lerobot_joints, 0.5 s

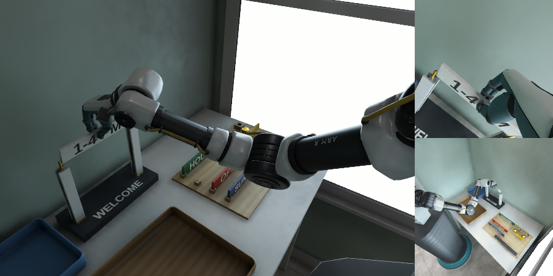R joints 25 35 85 17 -61 18, 582 -511 259, 25 -11 -96, 90 -34 27, 1, tips 16 39 123, 20 57 125, 6 55 124, -10 40 61, -21 39 55. Torso joints 456. Base. Camera 262 89 698, 4 -81 -58, -100 -8 3
{"j1.pos": 25.5, "j2.pos": 35.3, "j3.pos": 84.9, "j4.pos": 17.3, "j5.pos": -61.2, "j6.pos": 18.4, "grip.pos": 1, "thumb_x.pos": 15.7, "thumb_y.pos": 39.5, "thumb_z.pos": 122.9, "index_x.pos": 19.5, "index_y.pos": 56.6, "index_z.pos": 124.5, "middle_x.pos": 5.6, "middle_y.pos": 54.7, "middle_z.pos": 124.1, "ring_x.pos": -9.8, "ring_y.pos": 39.8, "ring_z.pos": 60.7, "little_x.pos": -20.6, "little_y.pos": 38.6, "little_z.pos": 54.7, "t1.pos": 456.3, "forward.pos": 0.0, "left.pos": 0.0, "turn_left.pos": 0.0}

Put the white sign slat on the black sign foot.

{"j1.pos": 22.3, "j2.pos": 35.0, "j3.pos": 85.4, "j4.pos": 15.4, "j5.pos": -56.3, "j6.pos": 20.2, "grip.pos": 0, "thumb_x.pos": 21.0, "thumb_y.pos": 75.8, "thumb_z.pos": 101.1, "index_x.pos": 19.8, "index_y.pos": 36.0, "index_z.pos": 114.5, "middle_x.pos": 4.7, "middle_y.pos": 36.0, "middle_z.pos": 112.5, "ring_x.pos": -10.0, "ring_y.pos": 40.2, "ring_z.pos": 61.2, "little_x.pos": -20.0, "little_y.pos": 38.4, "little_z.pos": 54.6, "t1.pos": 456.3, "forward.pos": -0.1, "left.pos": 0.1, "turn_left.pos": 0.0}
